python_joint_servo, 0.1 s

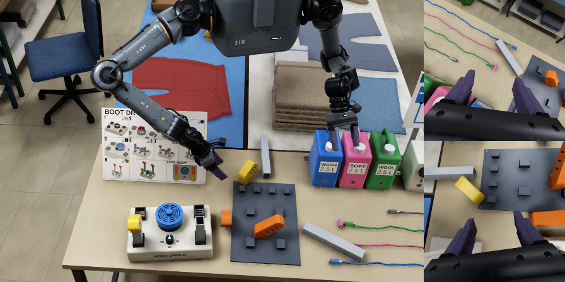R joints 59 64 -111 117 -26 -8 -143, 285 -175 1011, 2 54 -84, 100 -3 0, 70. L joints -21 20 1 139 -37 -77 -123, 391 251 1156, 62 6 -79, 8 -100 -1, 70. Torso joints 678. Base. Camera 1525 -464 2383, -71 14 -69, 20 98 0
right.servo_j([1.021, 1.116, -1.932, 2.049, -0.455, -0.140, -2.500])
right.gripper.move(0.070)
left.servo_j([-0.369, 0.357, 0.012, 2.432, -0.650, -1.343, -2.139])
left.gripper.move(0.070)
torso.move(0.678)
base.move(0.000, 0.000, 0.000)

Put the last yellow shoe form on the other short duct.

right.servo_j([1.032, 1.004, -1.941, 2.019, -0.529, -0.141, -2.554])
left.servo_j([-0.370, 0.354, 0.015, 2.431, -0.652, -1.342, -2.142])
